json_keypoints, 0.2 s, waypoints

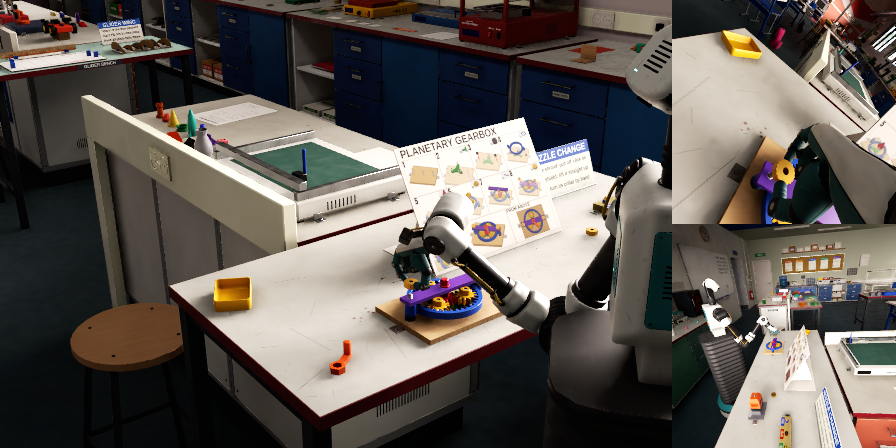R 454 -329 92, 0 0 -100, 77 -64 0, 15, tips 17 26 107, 17 66 108, 6 45 63, -10 43 56, -22 42 51. Base. Camera 170 1209 885, 26 -89 -38, -96 -27 -3
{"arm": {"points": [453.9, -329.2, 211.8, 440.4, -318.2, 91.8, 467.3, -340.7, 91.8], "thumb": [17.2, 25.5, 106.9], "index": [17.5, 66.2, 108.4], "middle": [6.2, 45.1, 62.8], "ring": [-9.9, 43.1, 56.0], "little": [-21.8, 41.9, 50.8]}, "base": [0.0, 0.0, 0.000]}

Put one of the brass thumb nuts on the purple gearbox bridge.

{"arm": {"points": [454.9, -329.2, 209.2, 447.0, -322.7, 89.2, 462.5, -335.7, 89.2], "thumb": [17.6, 33.9, 103.4], "index": [19.0, 55.7, 104.1], "ring": [-10.3, 42.7, 56.2], "little": [-21.2, 41.5, 51.0]}}
